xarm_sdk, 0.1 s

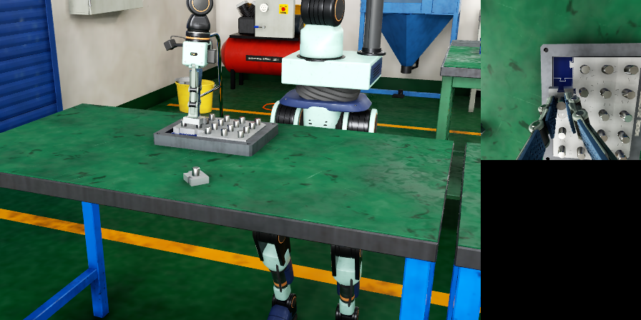R 417 -246 97, 9 -4 -99, -96 -28 -8, 17. Base. Camera 1763 445 480, -87 -36 -33, -38 92 0
arm.set_servo_cartesian([417.4, -245.7, 97.2, -175.4, -3.8, -74.2])
arm.set_gripper_position(104)
base.move(0.0, 0.0, 0.0)

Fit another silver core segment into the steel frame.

arm.set_servo_cartesian([418.7, -253.4, 84.2, -175.6, -4.5, -75.2])
arm.set_gripper_position(0)
base.move(0.0, 0.1, 0.0)
